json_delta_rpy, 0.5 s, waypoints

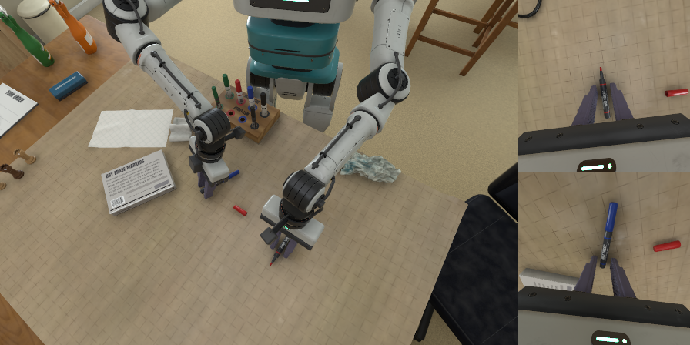R 575 -151 887, 22 -23 -95, 72 69 0, 29. L 691 93 886, 25 -10 -96, -36 -93 0, 29. Camera 815 112 1598, -41 -16 -90, -23 97 -7

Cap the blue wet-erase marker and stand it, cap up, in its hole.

{"right": {"position": {"x": -30.0, "y": 30.3, "z": 39.9}, "rotation": {"roll": -6.8, "pitch": -6.6, "yaw": 0.4}}, "left": {"position": {"x": 0.2, "y": 0.0, "z": -0.1}}}
